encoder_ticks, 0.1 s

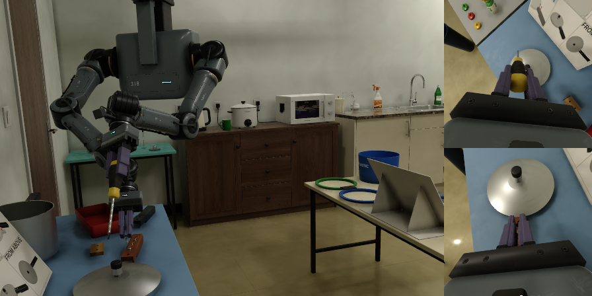R joints 59 4 -101 62 -15 -41 -80, 610 90 91, 67 23 -71, 33 -94 0, 10. L joints 37 -11 -21 74 60 -71 117, 698 124 288, 61 11 -79, -29 -89 -35, 29. Torso joints 554. Base. Camera 1608 592 513, -96 -20 -17, -20 98 -4
2717,2092,898,2756,1877,1583,1143,10,2474,1921,1806,2890,2731,1238,3380,29,554,0,0,2048

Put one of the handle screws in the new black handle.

2746,2177,839,2877,1915,1642,1092,0,2474,1921,1805,2890,2732,1238,3380,0,554,0,0,2048
